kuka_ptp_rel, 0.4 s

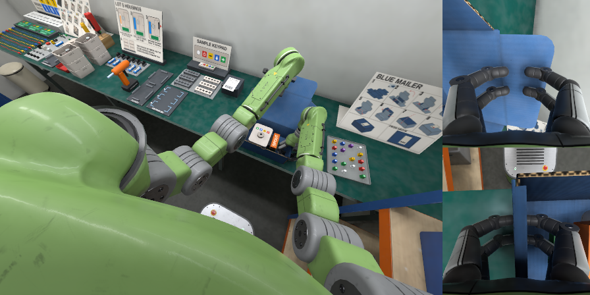R joints -8 30 24 38 123 148 37, 533 -124 7, -36 0 -93, -1 100 1, 6, tips 18 -8 129, 18 14 128, -18 14 128, -18 -8 129. L joints -15 32 42 41 16 -91 -138, 774 53 228, 64 1 -77, 77 0 64, 22, tips 19 19 131, 18 -19 130, -18 -19 131, -18 19 130. Torso joints 695. Base. Camera 86 29 723, 42 22 -88, 46 -89 0

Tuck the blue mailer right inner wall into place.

R: PTP_REL {A1 -0.01, A2 -1.05, A3 2.13, A4 -0.29, A5 -1.39, A6 1.73, A7 -1.35}
R: GRIP(0.0)
R: SET_thumb({thumb_x 0.0, thumb_y 7.5, thumb_z -5.8})
R: SET_index({index_x 0.0, index_y -11.0, index_z -6.6})
R: SET_middle({middle_x 0.0, middle_y -10.7, middle_z -6.5})
R: SET_ring({ring_x 0.0, ring_y 10.1, ring_z -7.5})
L: PTP_REL {A1 -0.02, A2 -0.21, A3 0.20, A4 0.17, A5 0.05, A6 -0.16, A7 0.05}
L: GRIP(22.9)
